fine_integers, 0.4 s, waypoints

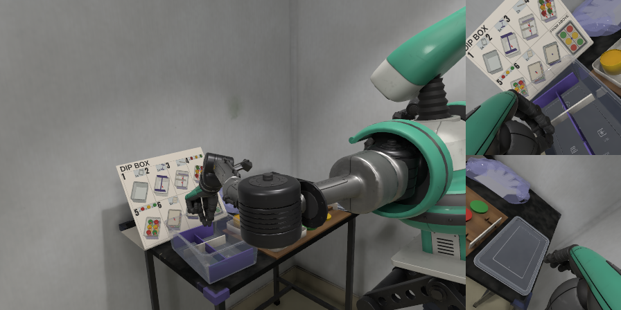R 354 -385 999, 1 0 -100, 100 1 1, 96, tips 15 -12 123, 21 106 124, 4 106 125, -13 107 122, -28 104 102. L 501 350 930, 0 0 -100, -99 11 0, 0, tips 16 -42 124, 23 -53 125, 7 -50 125, -10 -42 60, -21 -41 55. Base. Camera -221 845 1341, 74 -62 -24, -65 -76 -5
35354,-38545,99893,22070,22274,85,9600,1504,-1211,12305,2110,10570,12422,396,10638,12530,-1254,10678,12159,-2817,10443,10218,50062,35020,92998,20992,-23341,-52,0,1573,-4229,12355,2345,-5294,12520,653,-5015,12518,-994,-4160,6044,-2120,-4054,5469,0,0,0

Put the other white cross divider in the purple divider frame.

35362,-38557,99882,22070,22275,82,9600,1492,-1200,12307,2112,10562,12425,393,10631,12533,-1256,10666,12164,-2816,10434,10224,50191,33119,92954,20365,-23899,-82,0,1518,-4181,12320,2333,-5404,12507,653,-5165,12468,-998,-4159,6149,-2100,-4056,5569,3,-18,0
